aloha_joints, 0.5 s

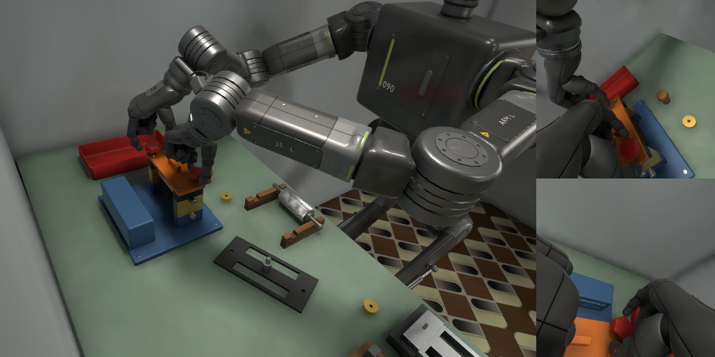R joints 61 24 -46 90 26 -93 50, 605 -159 143, 0 0 -100, 98 -19 0, 23, tips 15 20 125, 15 73 125, 6 43 74, -10 41 66, -22 39 60. L joints 86 16 -83 70 101 -60 -35, 547 -43 142, 1 0 -100, -12 99 0, 23, tips 15 -20 124, 15 -73 125, 6 -43 74, -10 -41 66, -21 -40 59. Torso joints 256. Base. Camera 725 467 544, -45 -66 -60, -87 47 14
[1.507, 0.280, -1.452, 1.220, 1.770, -1.042, -0.614, 0.24, 0.015, -0.020, 0.124, 0.015, -0.073, 0.125, 0.006, -0.043, 0.074, -0.010, -0.041, 0.066, -0.021, -0.040, 0.059, 1.071, 0.422, -0.803, 1.577, 0.462, -1.622, 0.876, 0.24, 0.015, 0.020, 0.125, 0.015, 0.073, 0.125, 0.006, 0.043, 0.074, -0.010, 0.041, 0.066, -0.022, 0.039, 0.060, 0.256, 0.000, 0.000, 0.000]

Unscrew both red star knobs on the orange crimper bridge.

[1.552, 0.334, -1.541, 1.384, 1.548, -0.908, -0.111, 0.00, 0.015, -0.033, 0.124, 0.015, -0.062, 0.125, 0.006, -0.043, 0.074, -0.010, -0.041, 0.066, -0.022, -0.040, 0.059, 1.059, 0.488, -0.776, 1.580, 0.641, -1.465, 0.580, 0.00, 0.015, 0.031, 0.124, 0.016, 0.060, 0.125, 0.006, 0.044, 0.073, -0.010, 0.041, 0.066, -0.021, 0.039, 0.060, 0.256, 0.000, 0.000, 0.000]
